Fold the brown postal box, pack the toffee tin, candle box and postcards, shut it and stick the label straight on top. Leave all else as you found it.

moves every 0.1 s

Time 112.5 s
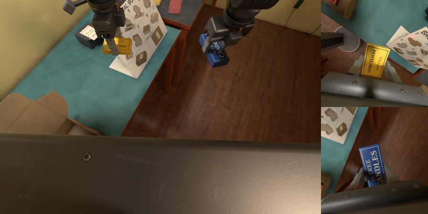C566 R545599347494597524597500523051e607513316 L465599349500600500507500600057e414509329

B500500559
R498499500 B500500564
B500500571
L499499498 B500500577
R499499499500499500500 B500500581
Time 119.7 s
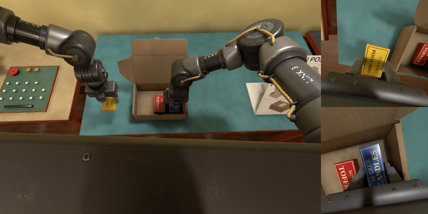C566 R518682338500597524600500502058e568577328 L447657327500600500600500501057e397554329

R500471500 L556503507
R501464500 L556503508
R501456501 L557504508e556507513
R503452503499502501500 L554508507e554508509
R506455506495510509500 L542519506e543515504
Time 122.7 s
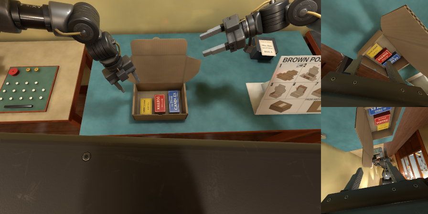C566 R539606358413550499502500400068e633561303 L468643340528596493579481559067e394552328

L471462517483468486500
L471465517482469487500
L472470522480469487500
L474480525479469487503
L477494531477471487500e490509491
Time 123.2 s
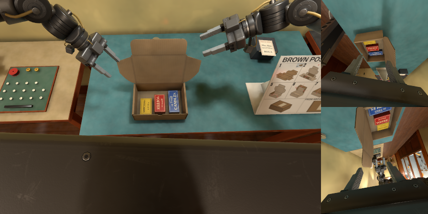C566 R539606358413550499502500400068e633561304 L453627350555582487531494595070e374552315

L480505536477474488500e502514501
L485511534479479490500
L489512528483483493500
L495506516491490496500
hold
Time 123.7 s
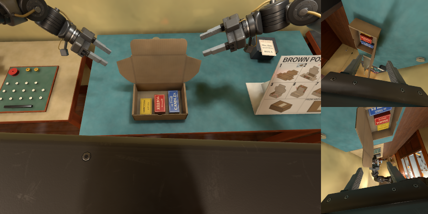C566 R539606357413550499502500400068e633561303 L446630364572568485499523597070e377558316

hold
hold
L500500500500500500500
hold
hold
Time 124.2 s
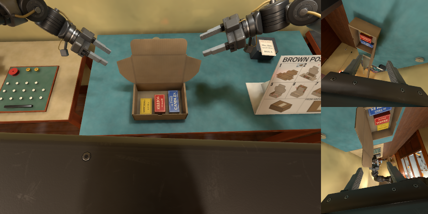C566 R539606358413550499502500400068e633561304 L446630364572568485498523597070e377558317

hold
hold
R500500498
R501500499
Re501496500
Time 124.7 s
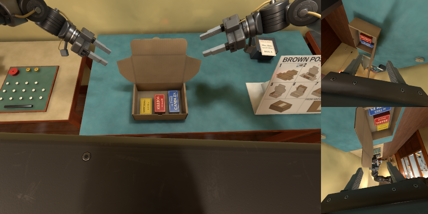C566 R539606357413550499502500400068e633561303 L446630364572568485498523597070e377558317

hold
hold
hold
L508507498500500500496
L517515497500500500489
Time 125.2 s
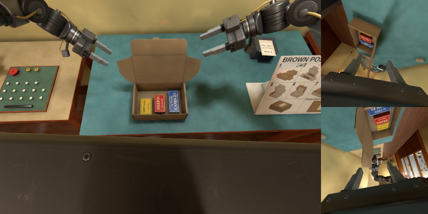C566 R539606357413550499502500400068e633560304 L448632364572567485498523597068e377559317

L524522495
R500500500 L525523495500500500480
L523521495
L518516496500500500460
L510509498500500500460
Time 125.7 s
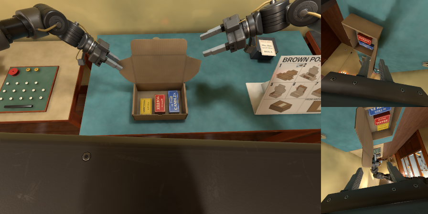C566 R539606357413550499502500400068e633560303 L459642362572567485499524597019e382567319

hold
L500500500
L500500499501500500500
L500499494507500500500
R499500500 L500499488513500500500
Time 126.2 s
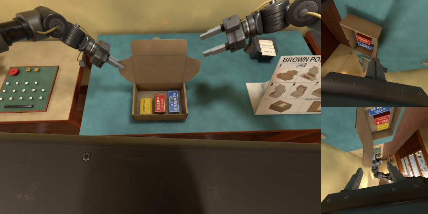C566 R539606357413550499502500400068e633561303 L459642361572568489498518598002e381568318

R493504499 L500499484516500500500
R485508499500500500494 L499499484516500500500
R477513499 L499499490510500500500
R473516500500500500484
R474516500
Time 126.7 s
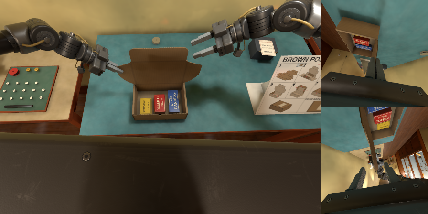C566 R529612357413550499502500400052e629564307 L459641356572570501498501600002e372569310

R477514500500500500482
R481511499
R485508499500500500461
R491505499
R497502500
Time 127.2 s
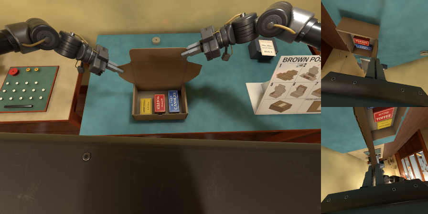C566 R522616357413550498502500400003e624569310 L459641356572570501498501600002e372569310

hold
R500500499502500500500
R500501496510500500500
R500502493520500501500
R500503489531500501500
